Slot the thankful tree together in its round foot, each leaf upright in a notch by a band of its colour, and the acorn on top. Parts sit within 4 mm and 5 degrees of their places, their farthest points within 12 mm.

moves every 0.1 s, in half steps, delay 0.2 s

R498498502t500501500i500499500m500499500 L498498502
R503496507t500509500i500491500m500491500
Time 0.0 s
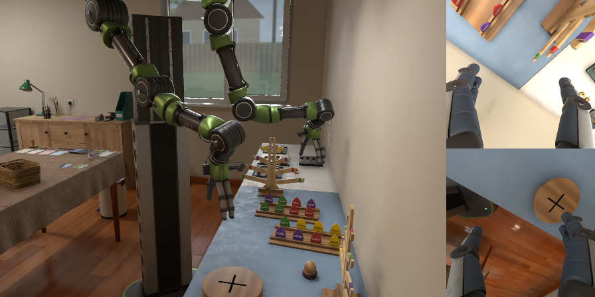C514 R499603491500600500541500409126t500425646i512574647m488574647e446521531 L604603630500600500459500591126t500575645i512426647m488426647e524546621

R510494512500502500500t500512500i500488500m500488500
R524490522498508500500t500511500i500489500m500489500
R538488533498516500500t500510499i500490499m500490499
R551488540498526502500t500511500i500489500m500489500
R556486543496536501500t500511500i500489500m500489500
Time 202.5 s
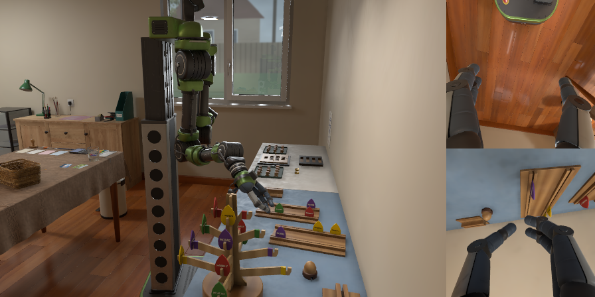C514 R545622526565575485528495596013t500484645i512515647m488515646e461592618 L463630766500600500400500504126t500575645i512426647m488426647e474587680

R529554525500502498500
R515544514
R505532505
R502522502
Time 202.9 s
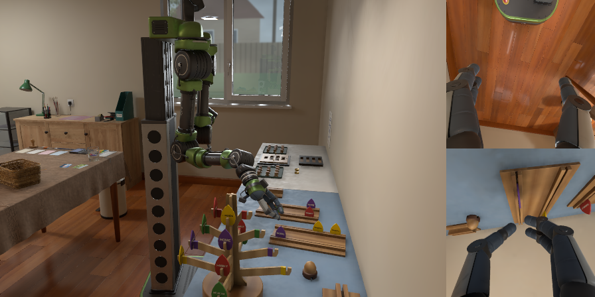C514 R552631531565574484529494595013t500484645i512515647m488515646e459592617 L463630766500600500400500504126t500575645i512426647m488426647e474587680

hold
R498506502
R498502500
hold
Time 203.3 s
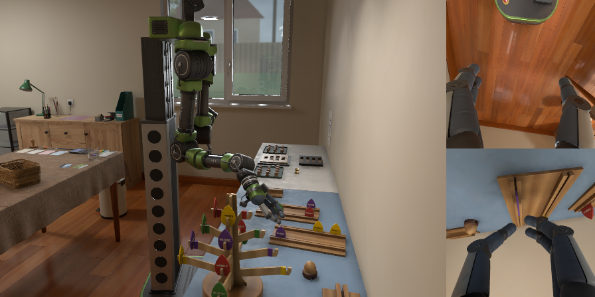C514 R552634531565574484529494595013t500484645i512515647m488515646e459592617 L463630766500600500400500504126t500575645i512426647m488426647e474587680

hold
hold
R500508500
R502520502
R502540502
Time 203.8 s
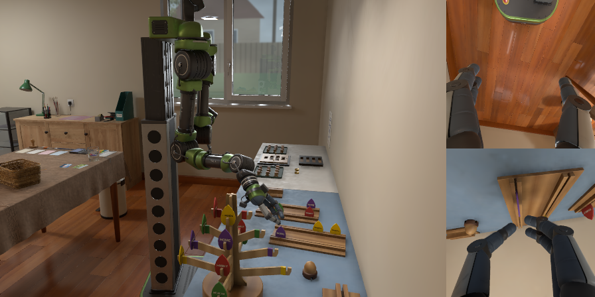C514 R552634531565574484529494595013t500484645i512515647m488515646e459592617 L463630766500600500400500504126t500575645i512426647m488426647e474587680

R500552502t500504500i500496500m500496500
R500554500500500502500t500505500i500495500
R498544500t500505500i500495500m500496500
R500528500t500505500i500495500m500495500
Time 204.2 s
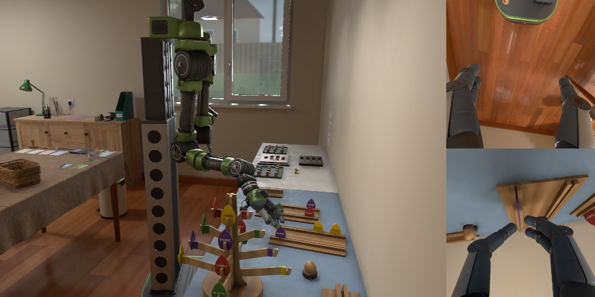C514 R552641531565574484529494595008t500487646i512512647m488512646e459592617 L463630766500600500400500504126t500575645i512426647m488426647e474587680

Rt500505500i500495500
Rt500505500i500495500m500495500
Rt500501500i500499500m500499500
R498492502t500512493i500490495m500490495
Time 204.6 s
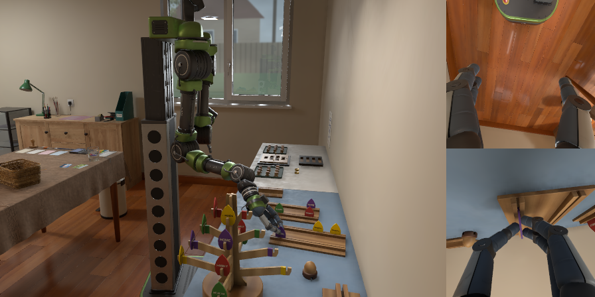C514 R552644531565574484529495595000t500491646i512508647m488509647e460592616 L463630766500600500400500504126t500575645i512426647m488426647e474587680

R498480500t500524485i500481489m500481490
R498460500t500532477i500474484m500474485
R497442497t500530479
R488418489498498500500
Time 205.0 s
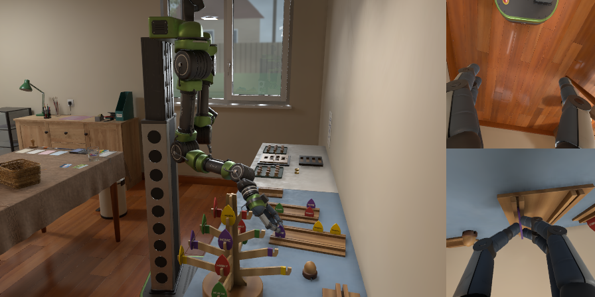C514 R552641531565574484529495595000t500494644i512507646m488507646e459592617 L463630766500600500400500504126t500575645i512426647m488426647e474587680

R477400476498496500500
R460390458496494499500
R446390441496492501500
R433400426496492501500
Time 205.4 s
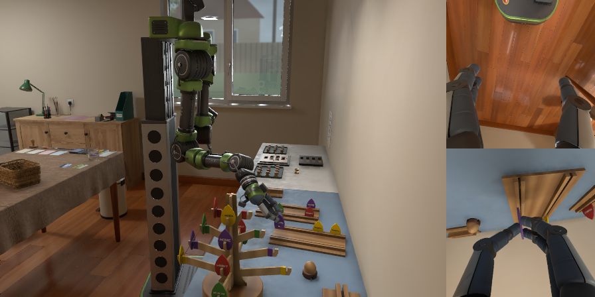C514 R549628528565574485528495596000t500494644i512507646m488507646e460592617 L463630766500600500400500504126t500575645i512426647m488426647e474587680

R423410413496492501500
R419420404496492501500
R414428399496492501500
R414430397494492501500
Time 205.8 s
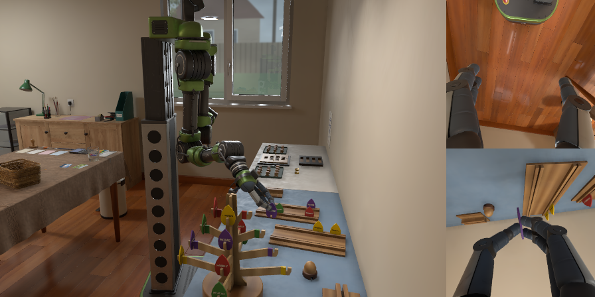C514 R539614516566574486524497597000t500494644i512507646m488507646e467593614 L463630766500600500400500504126t500575645i512426647m488426647e474587680

R412432399494492501500
R411430400493492503500
R413430403495492503500
R421434411496492501500t500528481i500474485m500474485
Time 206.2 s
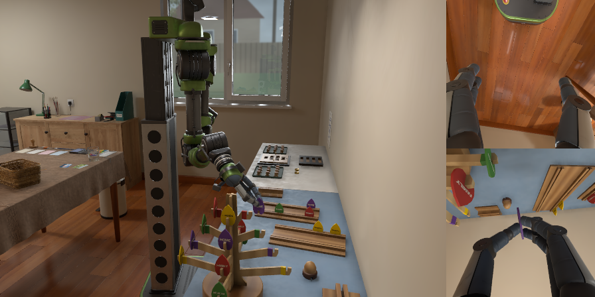C514 R526604500566574487520500598000t500494644i512507646m488507646e472594602 L463630766500600500400500504126t500575645i512426647m488426647e474587680

R431442423498494502500
R446456441
R459472456
R474492468
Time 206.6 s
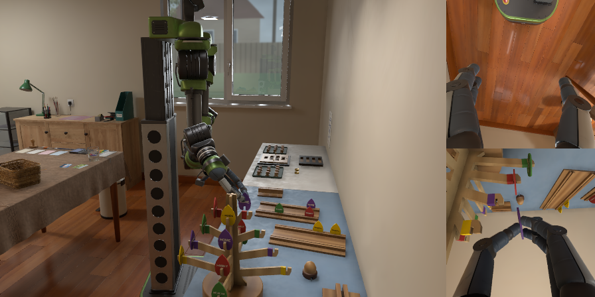C514 R515595487566574488516502599000t500494644i512507646m488507646e473592587 L463630766500600500400500504126t500575645i512426647m488426647e474587680

R486508479
R495514487
R497514495
R498510500
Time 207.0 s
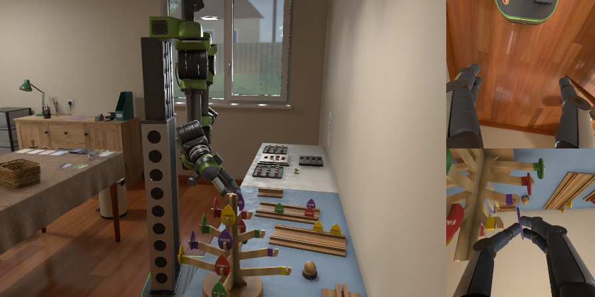C514 R512595482566574488516502599000t500494644i512507646m488507646e473592583 L463630766500600500400500504126t500575645i512426647m488426647e474587680

hold
hold
R500500502
R500500502
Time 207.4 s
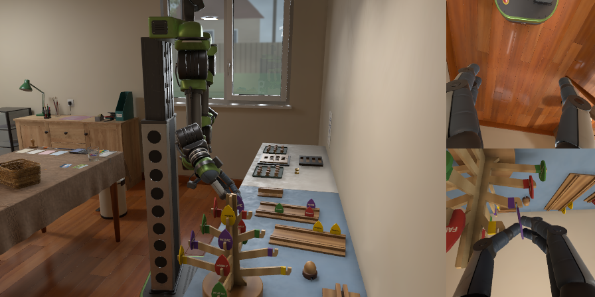C514 R512596482566575488516502599000t500494644i512507646m488507646e473592584 L463630766500600500400500504126t500575645i512426647m488426647e474587680

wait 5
R499498504
hold
hold
hold
hold
R500500502500498498500
R498502500t500528482i500474484m500474484
R498506500502498498500
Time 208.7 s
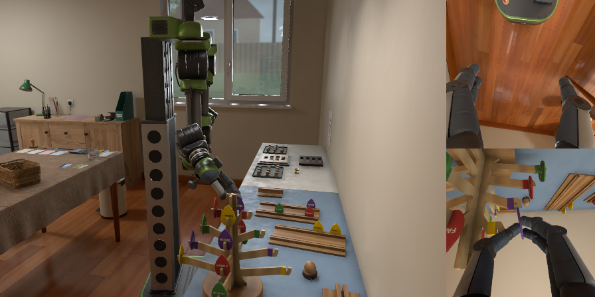C514 R512596482566574488516502599000t500494644i512507646m488507646e473592584 L463630766500600500400500504126t500575645i512426647m488426647e474587680

R498510498502498498500
R498512498504498499500
R499514496
R499512496504500499500
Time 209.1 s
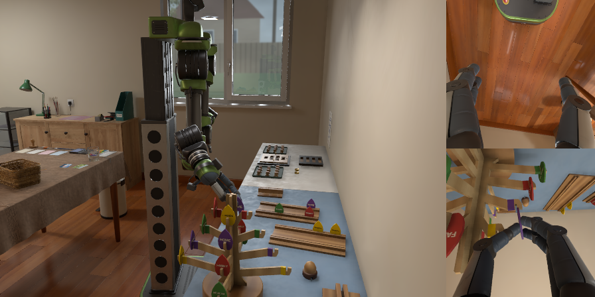C514 R512597482566574490515500599000t500494644i512507646m488507646e473592583 L463630766500600500400500504126t500575645i512426647m488426647e474587680

R498512498504500499500
R498512498504500499500
R498514498504500499500
R498514498506500499500
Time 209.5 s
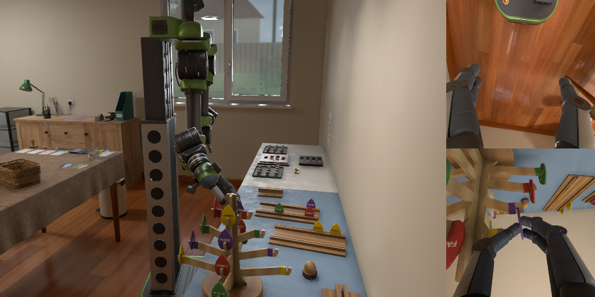C514 R511600481567574492514498599000t500494644i512507646m488507646e473591582 L463630766500600500400500504126t500575645i512426647m488426647e474587680

R498514498507500497500
R498514500
R500514500
R500514500
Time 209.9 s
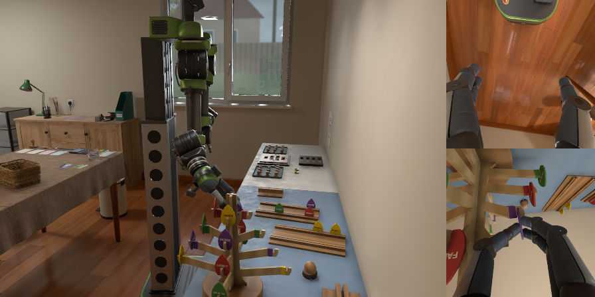C514 R511601481568573494514495599000t500494644i512507646m488507646e473591581 L463630766500600500400500504126t500575645i512426647m488426647e474587680

R500512502
R500508502
hold
hold
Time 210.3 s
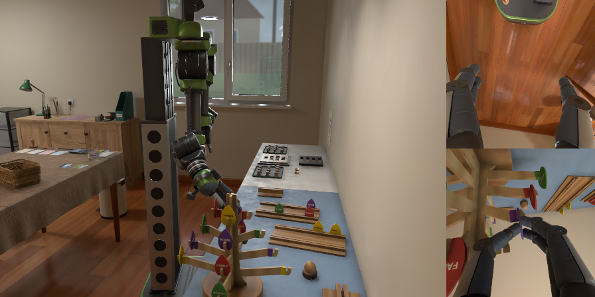C514 R511603481568573494514494599000t500494644i512507646m488507646e473591582 L463630766500600500400500504126t500575645i512426647m488426647e474587680

R500500502t500521488i500479489m500480489
R500498502498500500500t500508497i500493497m500493497
R500498502494504501500t500499500i500501500m500501500
R499496504489510502500t500498500i500502500m500502500
R493490505489510502500t500497500i500503500m500503500
R486482507t500497500i500503500m500503500
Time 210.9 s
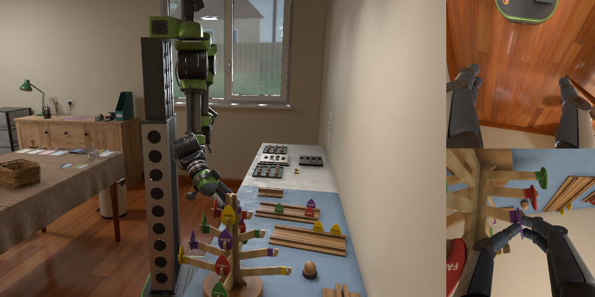C514 R511603480568573492516497599000t500491645i512509647m488509646e473592583 L463630766500600500400500504126t500575645i512426647m488426647e474587680

R477472509
R469464512t500497500i500504500m500503500
R468464513t500496500
R474466517i500503500m500502500
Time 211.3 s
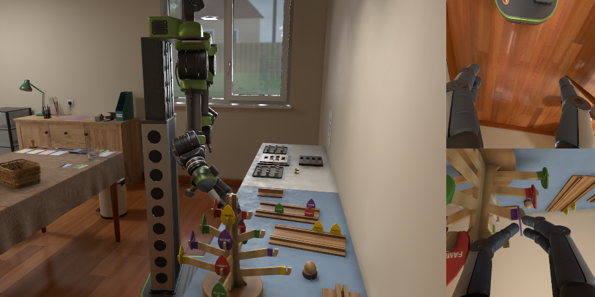C514 R509600481567573487519500598006t500488645i512512646m488512646e472592586 L463630766500600500400500504126t500575645i512426647m488426647e474587680

R492474525t500497501m500502501
R514484538
R543494555
R566502570
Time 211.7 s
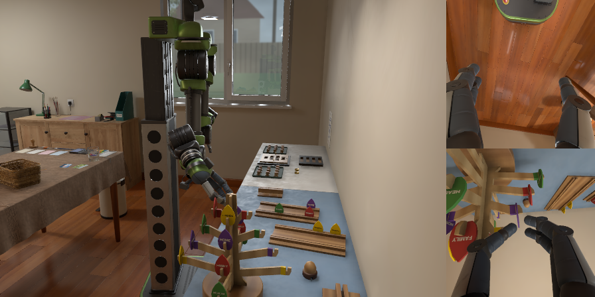C514 R506596484567573487519500598013t500485645i512515646m488514647e472592587 L463630766500600500400500504126t500575645i512426647m488426647e474587680

R590508582
R606514585500502500500
R619522584502504500500
R626526579
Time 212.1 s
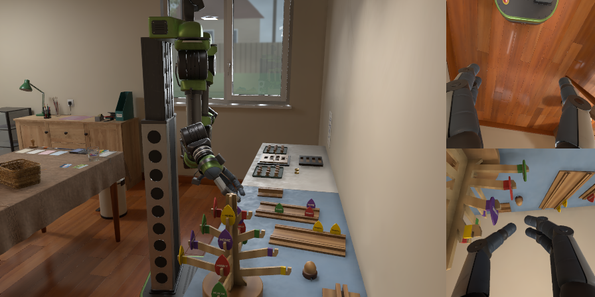C514 R518597496567573487519500598013t500484646i512515647m488515647e473594597 L463630766500600500400500504126t500575645i512426647m488426647e474587680

R630532572502504498500
R633536566502504498500
R635542559502504498500
R636546553502504498500
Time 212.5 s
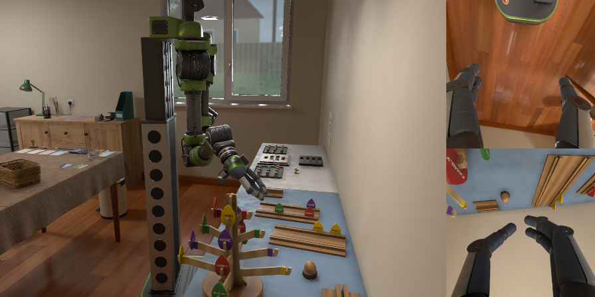C514 R538601507566574486522499598013t500484646i512515647m488515647e472594604 L463630766500600500400500504126t500575645i512426647m488426647e474587680

R637550547500504498500
R636552542500504500500
R636554542502506500500
R634554544
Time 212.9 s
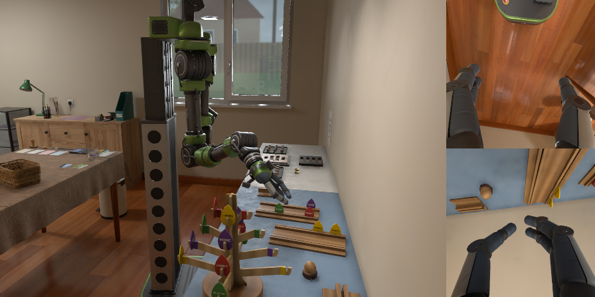C514 R562610515566574485524498597013t500484646i512515647m488515647e473594603 L463630766500600500400500504126t500575645i512426647m488426647e474587680

R632554550502506498500
R631554554
R628554561502504498500
R620552568502504500500
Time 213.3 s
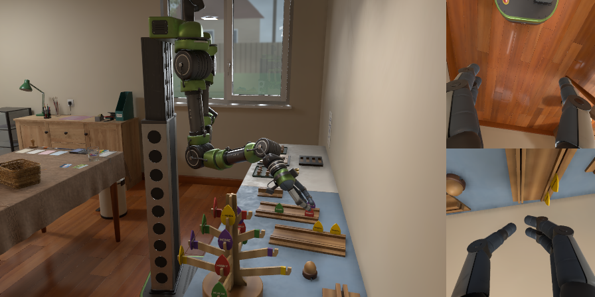C514 R582619523566574484527497596013t500484646i512515647m488515647e480593598 L463630766500600500400500504126t500575645i512426647m488426647e474587680

R606548569
R590542565
R568534554
R546530541
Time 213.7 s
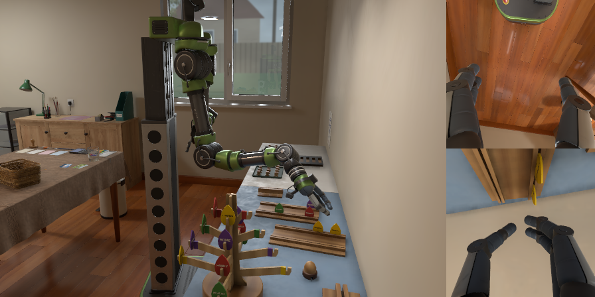C514 R599627533565574483529496596013t500484646i512515647m488515647e489592596 L463630766500600500400500504126t500575645i512426647m488426647e474587680

R525528526500500498500
R510530512
R503524505
R500518502
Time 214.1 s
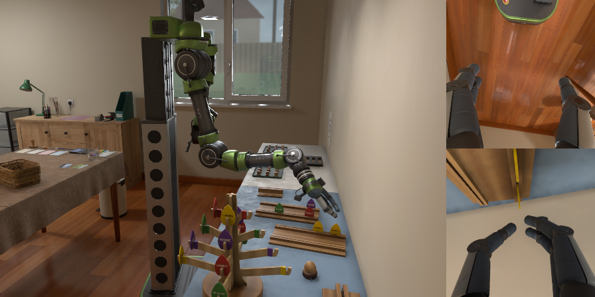C514 R603631537565574483529496596013t500484646i512515647m488515647e492591596 L463630766500600500400500504126t500575645i512426647m488426647e474587680

hold
R498506502
hold
hold
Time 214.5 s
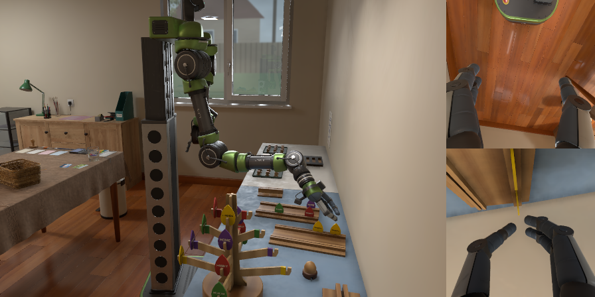C514 R604633537565574483529496596013t500484646i512515647m488515647e492591596 L463630766500600500400500504126t500575645i512426647m488426647e474587680

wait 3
R498498500
hold
hold
R498508500500502500500
R498520498502502502500
R498538500
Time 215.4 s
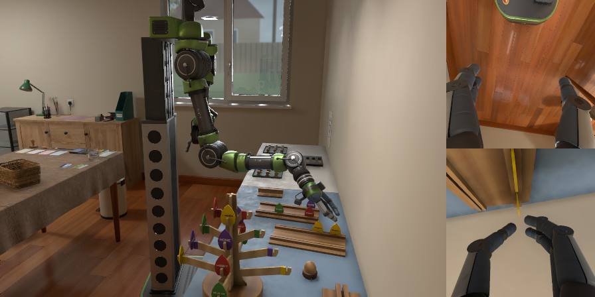C514 R603634537565574483529496596013t500484646i512515647m488515647e492591596 L463630766500600500400500504126t500575645i512426647m488426647e474587680

R498552500t500504500i500496500m500495500
R498552500t500505500i500495500m500494500
R498544500t500505500
R498526502t500505500i500495500m500494500
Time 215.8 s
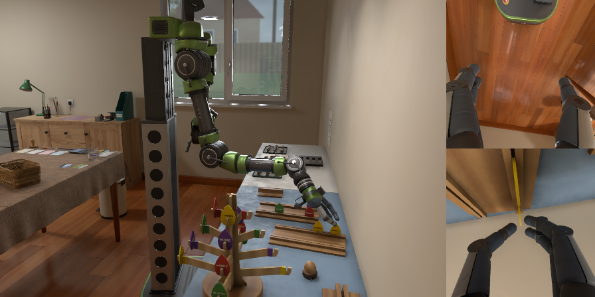C514 R603641537565575483530495595008t500487646i512512647m488512647e493591596 L463630766500600500400500504126t500575645i512426647m488426647e474587680

R498514502t500505500i500495500m500494500
Rt500505500i500495500
R498500502t500506497i500496498m500495497
R498490502t500518490i500486493m500485492
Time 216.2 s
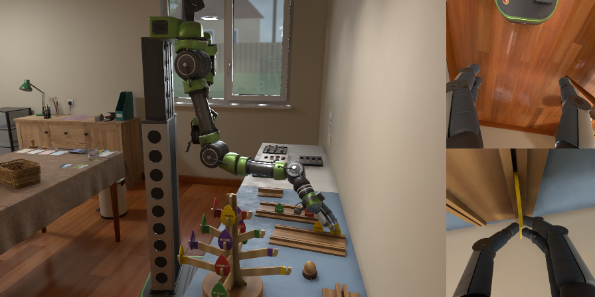C514 R603644537565574483530495595000t500491646i512508647m488507648e493591596 L463630766500600500400500504126t500575645i512426647m488426647e474587680

R498480500t500529481i500477487m500476486
R497464497t500531478i500475485m500473484
R492454492500502500500i500474485
R480448477500506500500m500473484
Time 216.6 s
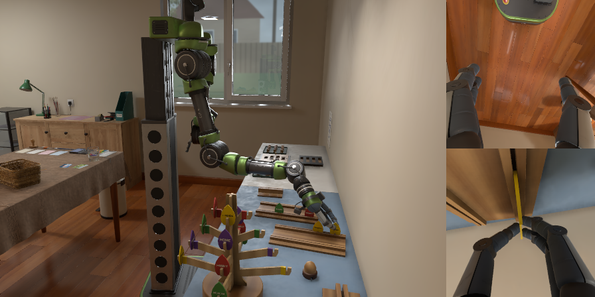C514 R603642537564575483530495595000t500493644i512507646m488507647e493591596 L463630766500600500400500504126t500575645i512426647m488426647e474587680

R465444462500514500500t500529480
R453444444500524498500
R443446434498536500500
R436448428498544500500
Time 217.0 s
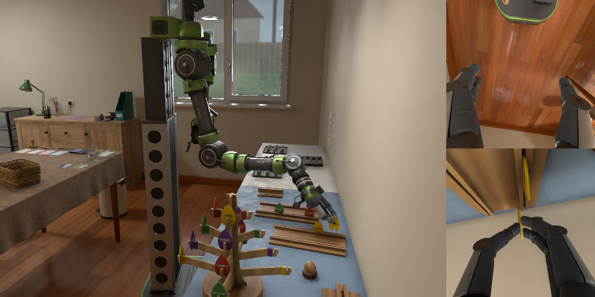C514 R598633531563575479537495593000t500494644i512507646m488507647e492591596 L463630766500600500400500504126t500575645i512426647m488426647e474587680

R431448423498550500500
R428450418498554500500
R427452414498556500500
R427458412498556500500
